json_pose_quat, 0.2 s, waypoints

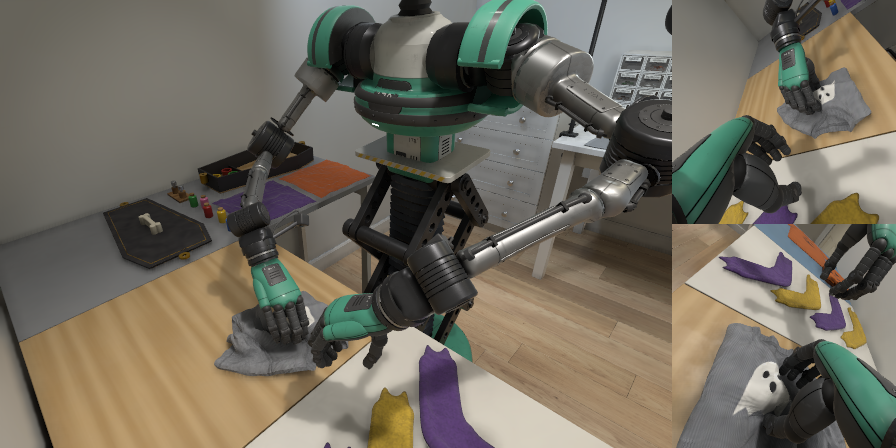R 463 59 788, 1 3 -100, 22 97 3, 53, tips 15 11 124, 21 79 125, 4 80 125, -12 74 122, -27 76 109. L 490 251 880, 2 -7 -100, -34 94 -7, 36, tips 15 -21 125, 21 -72 125, 4 -72 125, -12 -73 121, -27 -75 110. Base. Camera 770 536 1330, -59 -64 -50, -72 70 -5
{"right": {"position": [0.463, 0.059, 0.788], "rotation": [0.003, 0.111, 0.994, 0.017], "gripper": 0.053, "thumb": [0.015, 0.011, 0.124], "index": [0.021, 0.079, 0.125], "middle": [0.004, 0.080, 0.125], "ring": [-0.012, 0.074, 0.122], "little": [-0.027, 0.076, 0.109]}, "left": {"position": [0.490, 0.251, 0.880], "rotation": [0.005, -0.175, 0.984, -0.034], "gripper": 0.036, "thumb": [0.015, -0.021, 0.125], "index": [0.021, -0.072, 0.125], "middle": [0.004, -0.072, 0.125], "ring": [-0.012, -0.073, 0.121], "little": [-0.027, -0.075, 0.110]}, "base": [0.000, 0.000, 0.000]}

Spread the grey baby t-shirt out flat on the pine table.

{"right": {"position": [0.463, 0.059, 0.797], "gripper": 0.042, "thumb": [0.015, 0.021, 0.124], "index": [0.021, 0.073, 0.125], "middle": [0.004, 0.077, 0.125], "little": [-0.027, 0.075, 0.109]}, "left": {"position": [0.476, 0.245, 0.876], "rotation": [0.005, -0.171, 0.985, -0.034], "ring": [-0.012, -0.073, 0.122]}}
